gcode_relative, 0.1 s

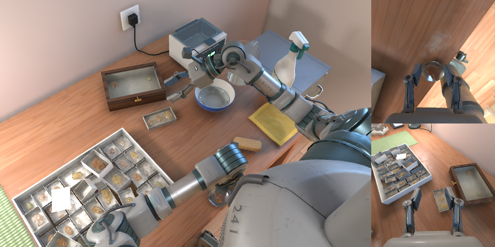R 521 -213 960, 48 67 -57, 81 -58 1, 56. L 228 -148 799, 4 -9 -99, -91 -42 0, 53. Base. Camera 66 209 1656, 39 -43 -81, -71 -71 3

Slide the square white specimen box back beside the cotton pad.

T2 G91 G1 X0.9 Y0.9 Z9.3 A-0.2 B-0.1 C-0.3 S53.4
